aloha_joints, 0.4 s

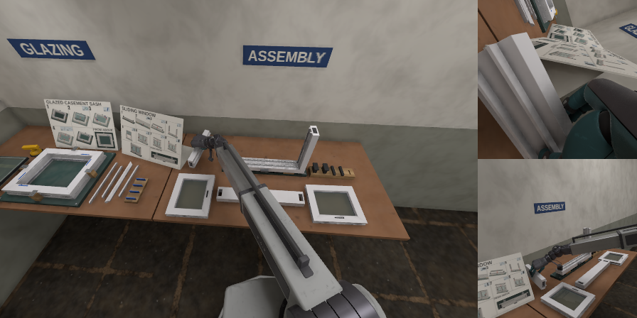R joints -27 78 279 -128 33 81, 813 483 87, 53 18 -83, 8 96 26, 27, tips 15 23 122, 24 66 123, 7 65 123, -8 28 66, -17 31 57. Torso joints 695. Base. Head 5 48. Camera 33 179 873, 67 6 -74, 9 -100 0
[-0.469, 1.355, 0.279, -2.230, 0.576, 1.417, 0.29, 0.015, 0.023, 0.122, 0.024, 0.066, 0.123, 0.007, 0.065, 0.123, -0.008, 0.028, 0.066, -0.017, 0.031, 0.057, 0.695, 0.000, 0.000, 0.000, 0.085, 0.838]

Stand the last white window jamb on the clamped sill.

[-0.434, 1.341, 0.235, -1.946, 0.512, 0.913, 0.13, 0.016, 0.039, 0.118, 0.023, 0.060, 0.121, 0.006, 0.058, 0.120, -0.008, 0.028, 0.064, -0.016, 0.031, 0.058, 0.695, 0.000, 0.000, 0.000, 0.084, 0.837]
